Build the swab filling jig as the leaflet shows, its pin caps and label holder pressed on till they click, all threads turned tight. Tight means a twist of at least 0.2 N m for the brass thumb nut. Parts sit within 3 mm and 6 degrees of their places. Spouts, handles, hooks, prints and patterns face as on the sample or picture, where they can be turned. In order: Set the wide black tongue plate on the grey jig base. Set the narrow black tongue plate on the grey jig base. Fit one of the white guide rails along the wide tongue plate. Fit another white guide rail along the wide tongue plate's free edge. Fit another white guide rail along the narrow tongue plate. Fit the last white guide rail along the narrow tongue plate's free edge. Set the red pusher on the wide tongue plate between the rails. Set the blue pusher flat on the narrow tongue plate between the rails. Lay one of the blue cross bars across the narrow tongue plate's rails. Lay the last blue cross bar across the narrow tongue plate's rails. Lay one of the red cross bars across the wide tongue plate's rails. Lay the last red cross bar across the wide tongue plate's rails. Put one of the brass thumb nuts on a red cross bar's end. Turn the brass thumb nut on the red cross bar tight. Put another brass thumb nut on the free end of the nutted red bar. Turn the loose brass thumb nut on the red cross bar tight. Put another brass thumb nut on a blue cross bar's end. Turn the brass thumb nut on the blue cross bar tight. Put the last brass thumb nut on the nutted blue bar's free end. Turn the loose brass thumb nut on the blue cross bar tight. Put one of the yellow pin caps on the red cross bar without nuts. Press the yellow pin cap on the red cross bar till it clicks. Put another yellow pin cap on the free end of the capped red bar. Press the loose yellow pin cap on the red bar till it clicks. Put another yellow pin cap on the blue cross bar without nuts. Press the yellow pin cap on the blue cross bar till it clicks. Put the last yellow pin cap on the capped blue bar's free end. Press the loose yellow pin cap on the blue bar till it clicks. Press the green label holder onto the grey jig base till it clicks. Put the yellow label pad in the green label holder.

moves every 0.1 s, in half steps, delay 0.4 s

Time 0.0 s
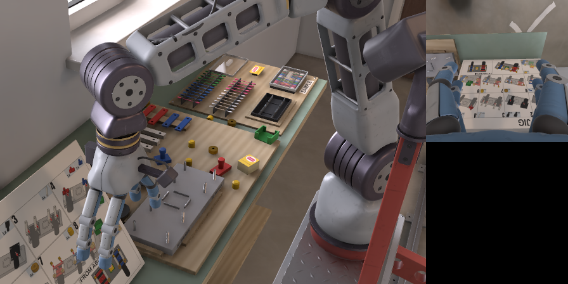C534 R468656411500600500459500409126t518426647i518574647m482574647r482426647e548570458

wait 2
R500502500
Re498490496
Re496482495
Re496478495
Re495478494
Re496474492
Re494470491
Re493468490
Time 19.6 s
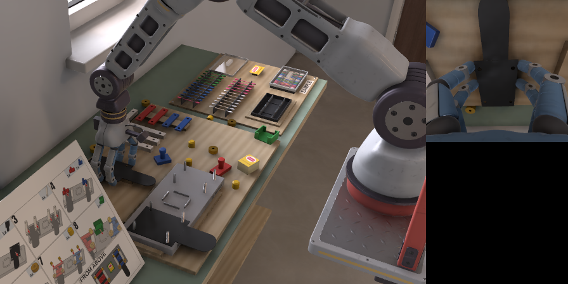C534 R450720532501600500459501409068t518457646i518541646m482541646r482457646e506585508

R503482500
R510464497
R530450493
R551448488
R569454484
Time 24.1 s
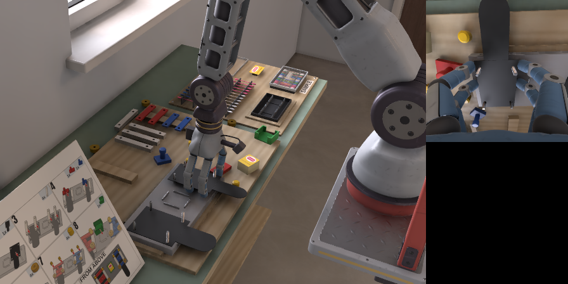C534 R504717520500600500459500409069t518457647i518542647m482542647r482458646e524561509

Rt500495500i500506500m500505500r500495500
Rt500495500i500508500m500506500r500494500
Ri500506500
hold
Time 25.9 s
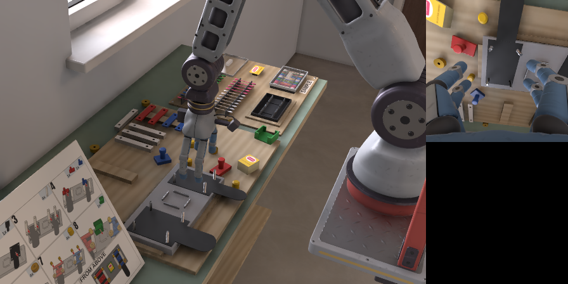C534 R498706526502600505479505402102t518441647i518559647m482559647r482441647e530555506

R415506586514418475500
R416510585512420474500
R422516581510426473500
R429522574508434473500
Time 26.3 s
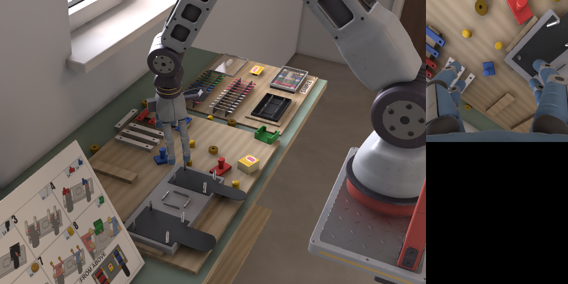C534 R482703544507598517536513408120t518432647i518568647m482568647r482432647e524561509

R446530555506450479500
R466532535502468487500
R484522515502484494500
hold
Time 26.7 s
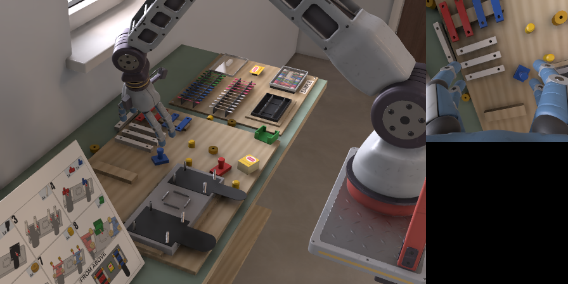C534 R465705562514595530581507441120t518432647i518568647m482568647r482432647e515574513

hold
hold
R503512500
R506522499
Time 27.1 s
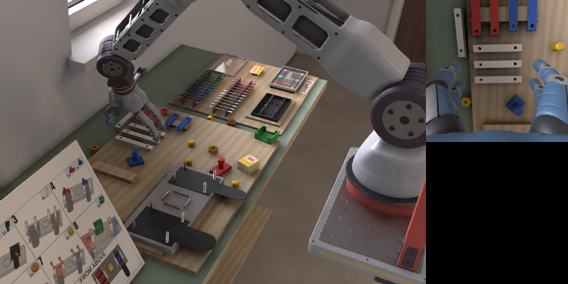C534 R459710568516593534591500459120t518432647i518568647m482568647r482432647e510585516

R506530499500502500500
R501530498t500502500i500499500r500501500
R500530500t500503500i500498500m500499500
R500526500t500505501i500494502m500495502r500506502
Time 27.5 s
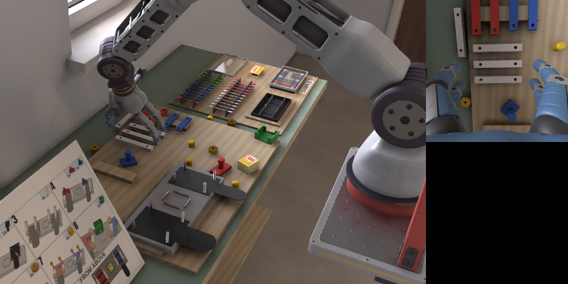C534 R459712568515593534591500459120t518432647i518568647m482568647r482432647e509586516

R500516500t500500499i500500499m500500499r500501500
Rt500500499i500499499m500498499r500502499
R500500500t500501500i500497500m500497500r500503500
Rt500500501i500500499m500500499r500499499
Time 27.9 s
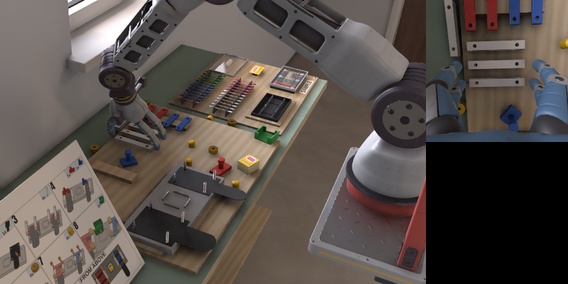C534 R460718568516593534591500458116t518434647i518567647m482567647r482433647e508590517

Rt500503500i500497500m500498500r500501500
Rt500504500i500496500m500496500r500504500
Ri500495500r500504500
Rt500503500i500495500m500496500r500504500
Rm500501500r500499500
Rt500502500
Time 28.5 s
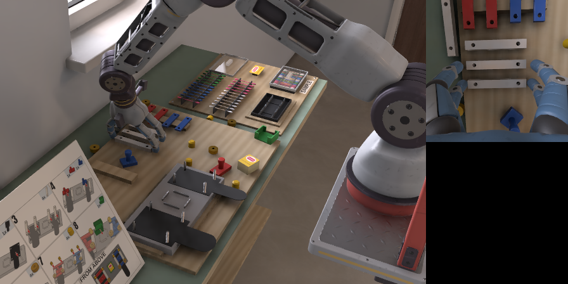C534 R460719568516593534591500458111t518436647i518563647m482564647r482436647e507591517

Rm500499500r500501500
Rt500501500i500494501m500492501r500508501
Rt500505501i500488501m500486502r500514502
Rt500506501i500487501m500485502r500515502
hold
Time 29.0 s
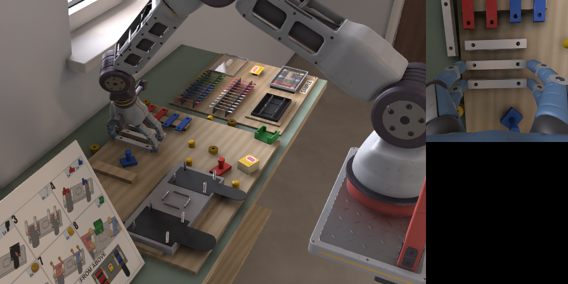C534 R460719568516593534591500458100t518442647i518557647m482563647r482437647e507591517

Rt500503500
Rt500496499i500512499m500496500r500504500
Rm500495500r500505500
hold
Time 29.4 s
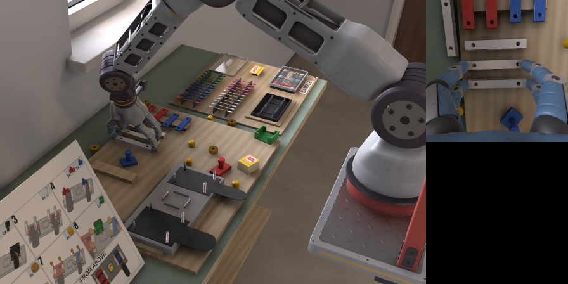C534 R460719568516593534591500458083t518447648i518546648m482561647r482439647e507591517

Rm500493500r500507500
Rm500492500r500508500
hold
Rm500491501r500509501
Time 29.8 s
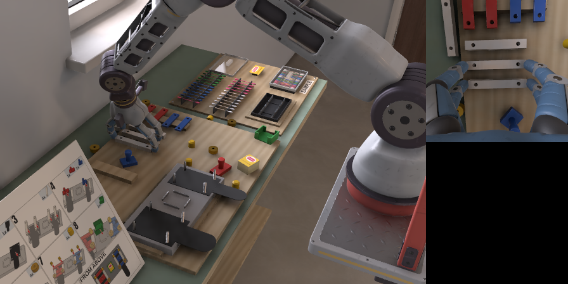C534 R460719568516593534591500458094t518444647i518554647m482561646r482439646e507591517

R500496500m500490501r500510501
R500476497m500489502r500511502
R502456491
R507444468m500488502r500512502
R513446442498500499500m500487502r500513502
R516452415m500486502
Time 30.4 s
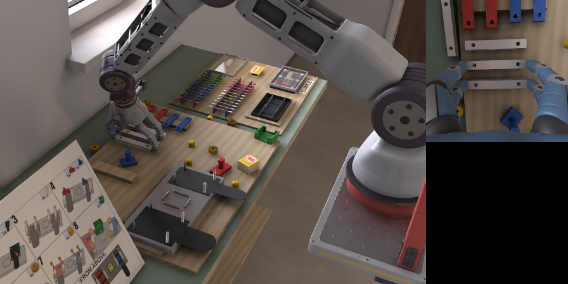C534 R460719568516593534591500458097t518443647i518557647m482561645r482439645e507591517

R520462400497500498500r500514502
R522472391m500485502r500515502
R525478391m500484502r500516502
R524484388r500517502
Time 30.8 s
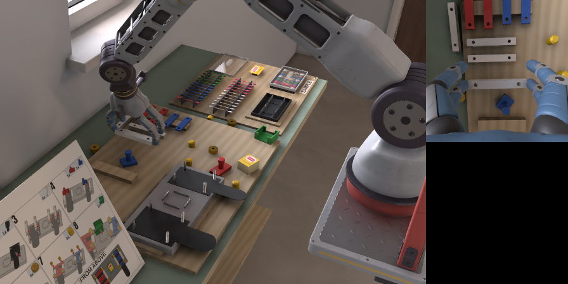C534 R461709562515593534591500458097t518443647i518557647m482561646r482439646e510581512

R523486390m500483502
R521492388m500482502r500518502
R521494388r500518502
R522498387m500481502r500519502
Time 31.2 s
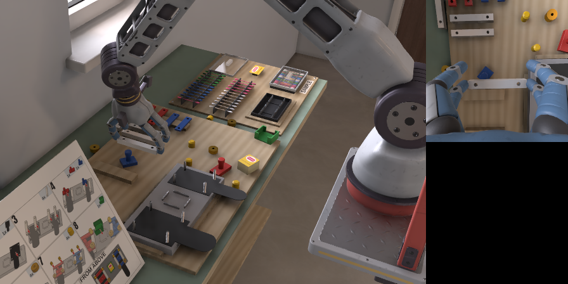C534 R465703540516593533591499459097t518443647i518557647m482560646r482439646e512571500

R522498387r500520502
R524502388m500480502
R523506390m500479501r500521501
R521512396500500500500m500478501
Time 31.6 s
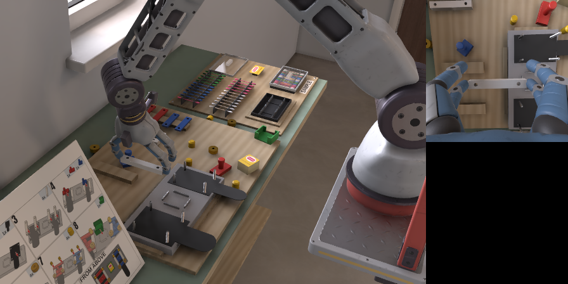C534 R470701517516593533591499459097t518443647i518557647m482560646r482440646e514565486

R519514404502500501500r500522501
R515520426m500477501
R509522452m500476501r500523501
R504516478r500524501
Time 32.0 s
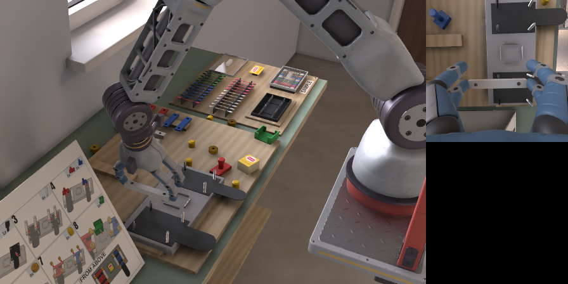C534 R474701494516593533591499459097t518443647i518557647m482561646r482440646e515562472

Rm500475501
R500500500r500525501
Rm500474501
Rr500526501
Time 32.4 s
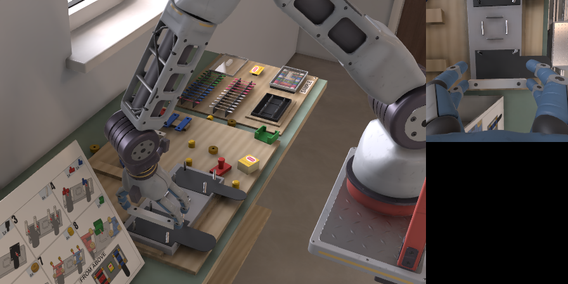C534 R477705478515593534591500459097t518443647i518557647m482560646r482440646e514564462

R494502501m500473501r500527501
R493504500m500472500r500527500
R496508499r500528500
R500510500m500471500
R500510500r500529500
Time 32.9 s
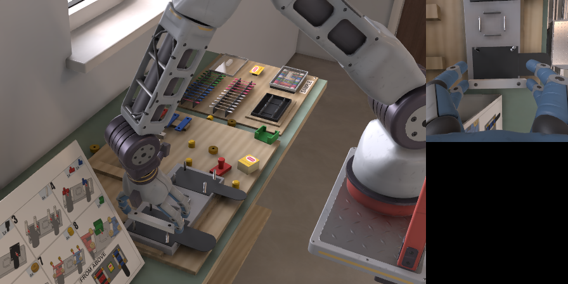C534 R478705477515593534591500459097t518443647i518557647m482560646r482440646e514564461

R500510500m500470500
R500512500m500469500r500530500
R500512500r500531500
R500510500
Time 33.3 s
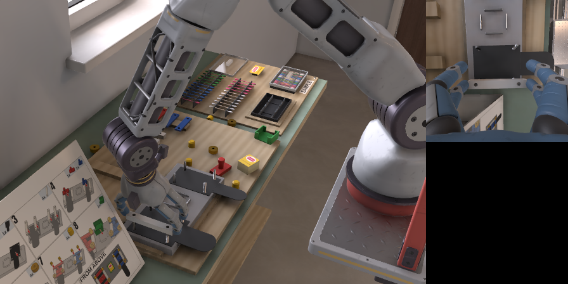C534 R477707477515593534591500459097t518443647i518557647m482560646r482440646e513565461

R500510500m500468500r500532500
R500510500m500467499r500532499
R500512500r500533499
R500512500m500466499
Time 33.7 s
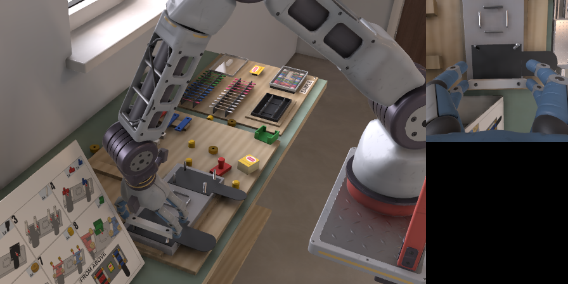C534 R477709477515593534591500459097t518443647i518557647m482560646r482440646e511567461

R500512500r500534499
R500510500m500465499
R500510500r500535499
Rm500464499
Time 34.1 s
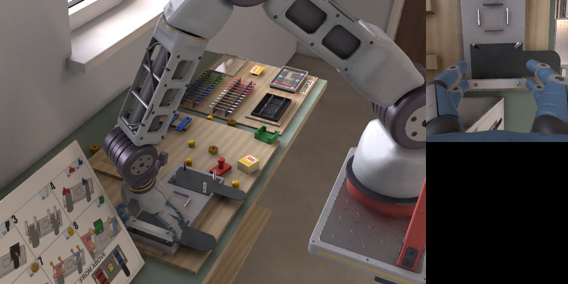C534 R477711477515593534591500459097t518443647i518557647m482560646r482440646e510569461

Rr500536499
Rm500463498r500536498
Rr500537498
Rt500496500i500504500m500465500r500534500
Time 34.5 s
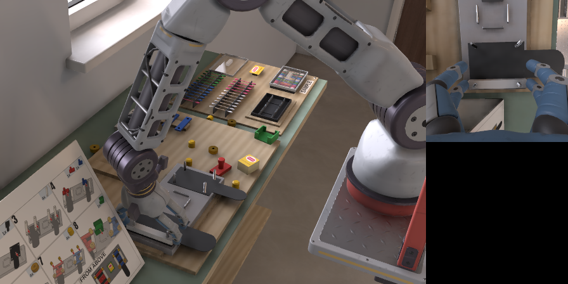C534 R477714477515593534591500459097t518443647i518557647m482560646r482440646e509570461

Rt500493500i500507500m500468502r500531502
Rt500490500i500510500m500473504r500527504
Rt500490500i500511500m500477506r500522506
Rt500492500m500480506r500519506
Ri500504500m500482505r500517505
Rm500485504r500515504
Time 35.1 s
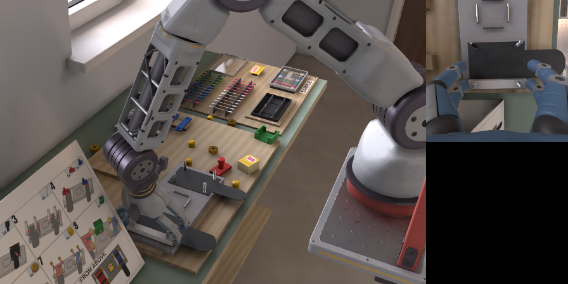C534 R477714477515593534591500459104t518440647i518560647m482560646r482440646e509571461

Rm500487503r500513503
Rm500489503r500511503
Rm500491502r500509502
Rm500493501r500506501
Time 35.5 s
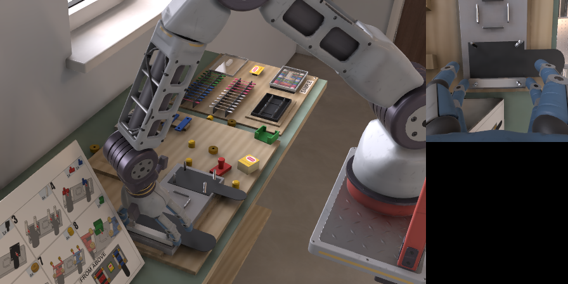C534 R477713477515593534591500459126t518429647i518571647m482560650r482439650e509570461

Rm500495500r500504500
Rm500498500r500502500
Rm500500499r500501500
R500500500m500502499r500499499
Rm500503499r500497499
Rm500504498r500496498
Rm500507498r500493498
Rm500507498r500493498
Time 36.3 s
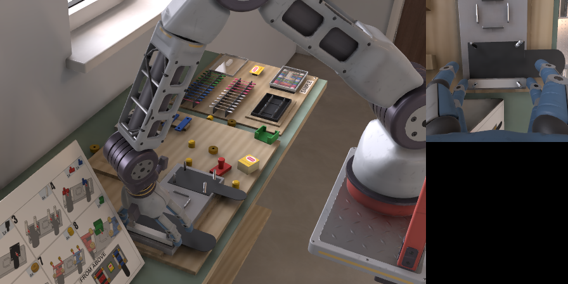C534 R477714477515593534591500459126t518428647i518571647m482562650r482438650e509570461

R499496502
R500482503
R498468509t500503500i500498500m500499499r500500499
R497466528t500502500m500499500r500501500
R493476552t500505501i500493502m500494502r500506502
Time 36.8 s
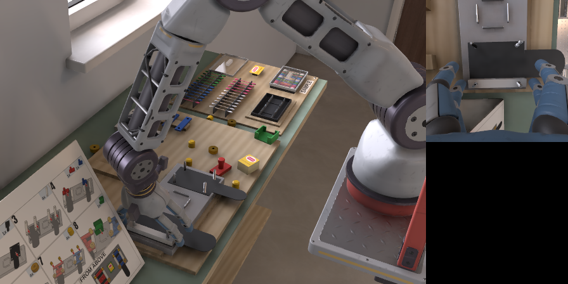C534 R477714477515593534591500459126t518428647i518571647m482569648r482431648e509570461

R490482577498502499500t500501500i500499500m500499500r500501500
R488486596i500499500m500499500r500501500
R485488606498500499500t500503501i500494501m500494501r500506501
R484490608498500499500t500500499i500501499m500501499r500499499
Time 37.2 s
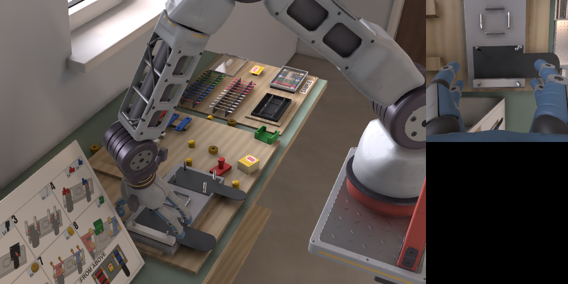C534 R476709479515593534591500459123t518430647i518570647m482569647r482430647e512567463

R484494611498500499500t500501500i500498500m500499500r500501500
R486496609t500498499i500503499m500503499r500497499
R484498608i500502499m500502499r500498499
R484498608
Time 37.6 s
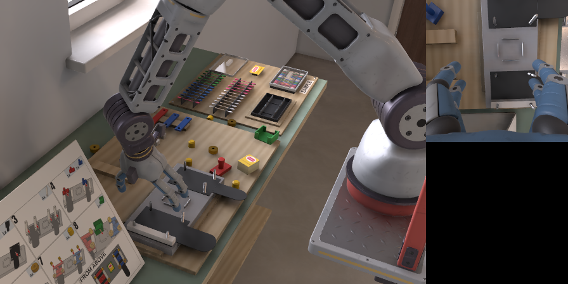C534 R474705498516593533591499458118t518432647i518566648m482566648r482433648e512565475

R484500611
R484502611502500501500
R486504609
R484504608
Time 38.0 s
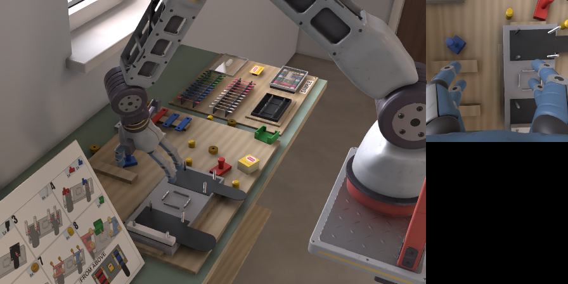C534 R471704520517593531591498458118t518432647i518567647m482567647r482433647e512567490

R484506608503498502500
R484510608
R486512602504500501500
R486516592504500501500
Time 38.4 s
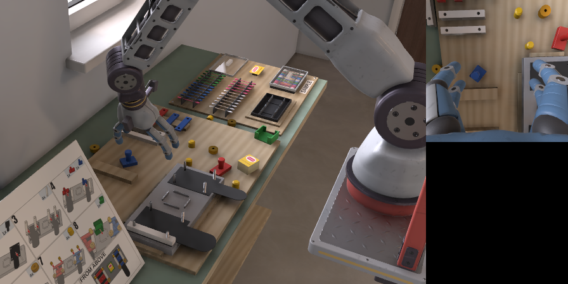C534 R468705543517593531591498458120t518432647i518568646m482568647r482432647e513571503

R490520570
R494522548
R496514522
hold
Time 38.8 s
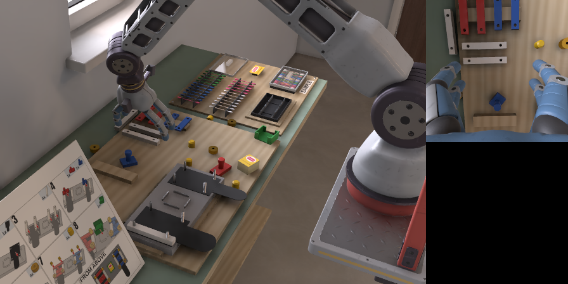C534 R465707565516593533591499458120t518432647i518568646m482568647r482432647e513579515

hold
hold
R501512498
R501524498
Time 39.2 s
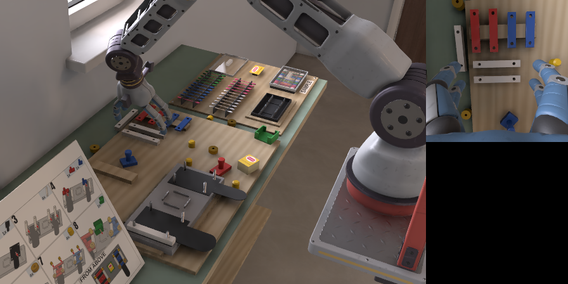C534 R464710576516593534591500458120t518432647i518568646m482568647r482432647e512585521

R500532500
R500530500t500503500i500498500m500498500r500502500
R500528500t500502500
R500526500t500506501i500492502m500492502r500507502
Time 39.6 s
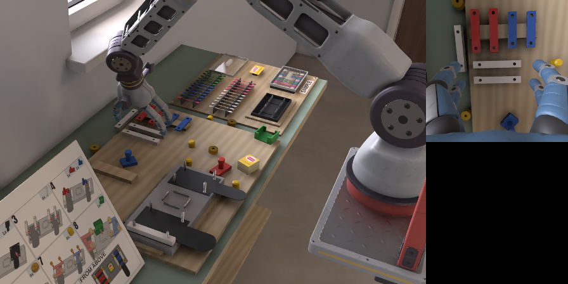C534 R464712576516593534591500458120t518432647i518568646m482568647r482432647e512586521

R500516500t500501500i500499500m500499500r500501500
R500506500i500497500m500497500r500503500
Rt500503501i500493501m500493501r500507501
Rt500501499i500500499m500500499r500500499
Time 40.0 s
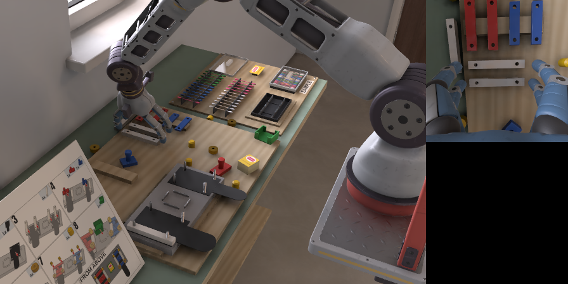C534 R464718576516593534591500458115t518434647i518566647m482566647r482434647e510590522

Rt500504499i500498499r500498499
Rt500503499i500498499
Rt500504500m500501500
Rt500500501m500497500r500502500
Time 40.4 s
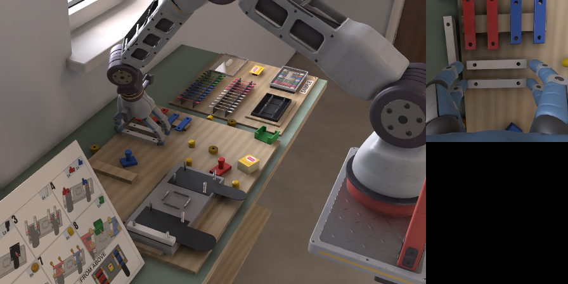C534 R464719576516593534591500458106t518437647i518560648m482561647r482438647e510591522

Rt500503501i500493501m500491501r500509501
Rt500499500i500499500m500498500r500502500
Rt500501499m500499500
Rt500501500i500496500m500493501r500507501
Rt500506501i500489501m500487502r500513502
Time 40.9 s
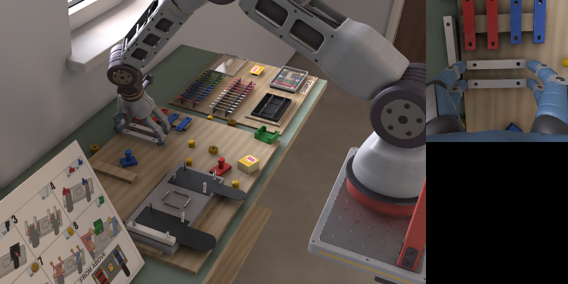C534 R464719576516593534591500458101t518441647i518558646m482562646r482437646e510591522

Rt500507501i500487501m500485502r500515502
hold
Rt500497499i500510499m500497500r500505500
Rm500496500r500506500
Rr500507500
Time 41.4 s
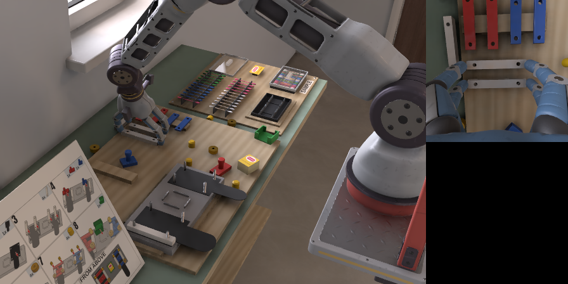C534 R464719576516593534591500458092t518443647i518551647m482560646r482438646e510591522

Rm500494501r500507501
Rm500492501r500508501
R500496500r500508501
R502476494m500491501r500509501
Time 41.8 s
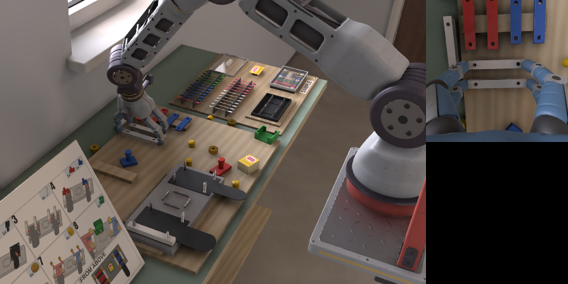C534 R464719576516593534591500458091t518445647i518552647m482561646r482439646e510591522

R505456484m500490501r500510501
R511442456m500489501r500511501
R518444429498500499500m500488501
R524450405r500512501
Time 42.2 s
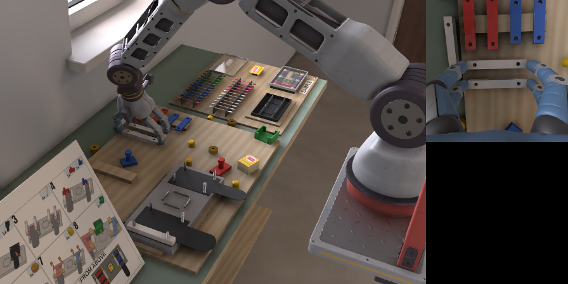C534 R464719576516593534591500458097t518443647i518556647m482561646r482439646e510591522

R525464396m500487502r500513502
R527474390497502498500m500486502
R529480389r500514502
R529484389m500485502r500515502
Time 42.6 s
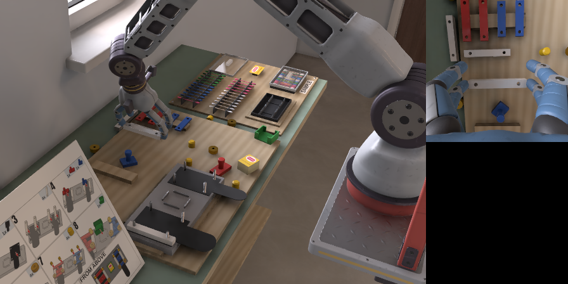C534 R466707565515593534591500459097t518443647i518556646m482561646r482439646e513580516

R528488389m500485502r500516502
R528494389m500484502
R530496387m500483502r500517502
R528500389500500500500m500482501r500518502
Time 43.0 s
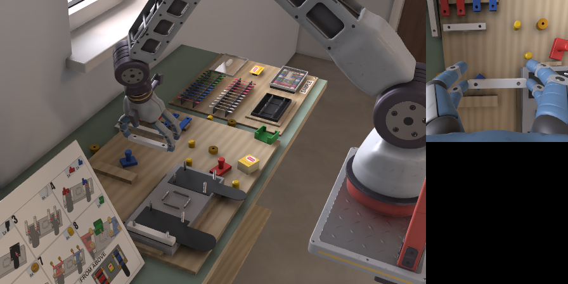C534 R472702543516593533591499458097t518443647i518557646m482560646r482439646e515569504

R528502389m500482501
R528508393500500500500m500481501r500519502
R526512402500500500500m500481501
R519518424m500480501r500521501
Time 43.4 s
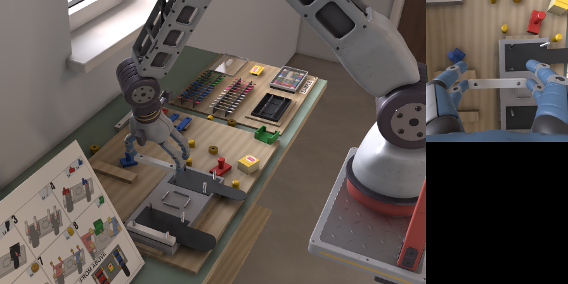C534 R478701519516593533591499458097t518443647i518557646m482560646r482440646e516562490

R514520448500500500500
R508514473m500479501r500522501
Rr500523501
Rm500478501
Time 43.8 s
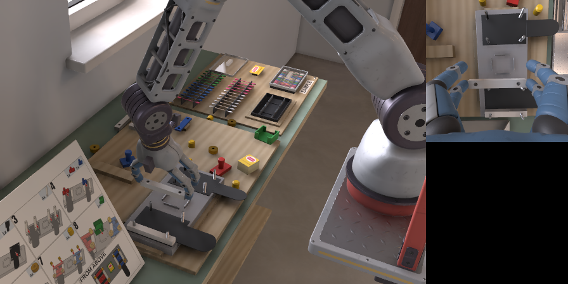C534 R483703498516593534591500458097t518443647i518557646m482560646r482439646e517560477

R499500502m500477501r500524501
Rr500525501
Rm500476501
R500502500r500526501
R500504500m500475501
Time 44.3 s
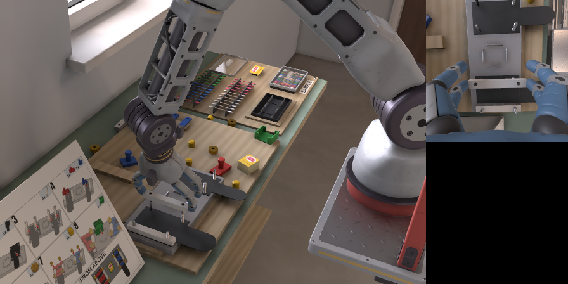C534 R484705493516593534591500458097t518443647i518557646m482560646r482440646e516561472

R500508500m500474501r500527501
R500510500r500528501
R500510500m500473501
R500510500r500529501
R500510500m500472501r500530500
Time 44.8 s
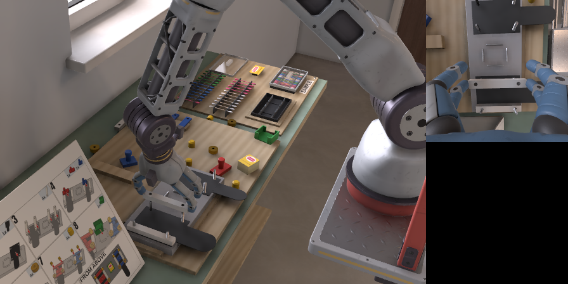C534 R484706493516593534591500458097t518443647i518557646m482560646r482440646e515561472

R500510500
R500510500m500471501r500531500
R500512500m500470501
R501512498r500532500
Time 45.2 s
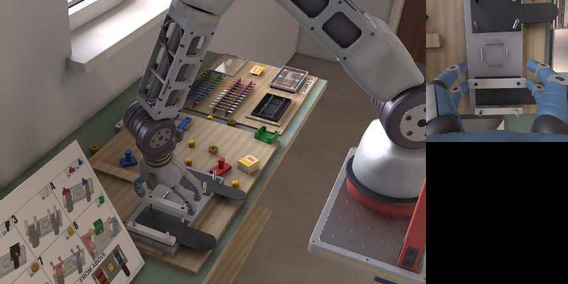C534 R484708493516593534591500458097t518443647i518557646m482560646r482440646e514563472

R500512500m500469501
R500510500m500468501r500533500
R500510500
R500510500m500467500
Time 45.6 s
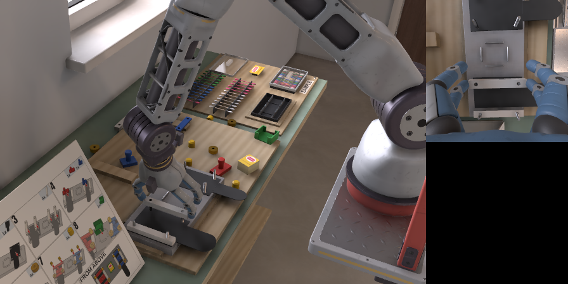C534 R484710493516593534591500458097t518443647i518557646m482560646r482440646e513565472

R500512500m500466500r500534500
R502508501
Rm500465499r500535499
R500500500
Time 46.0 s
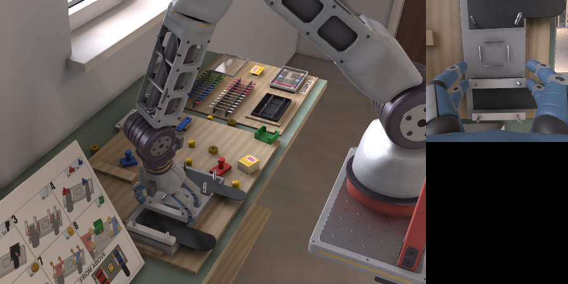C534 R484712493516593534591500458097t518443647i518557646m482560646r482440646e511566472

Rm500464499r500536499
hold
Rt500498500i500502500
Rt500495500i500505500m500467501r500533501
Rt500492500i500508500m500471503r500529503
Rt500490500i500510500m500475505r500524505
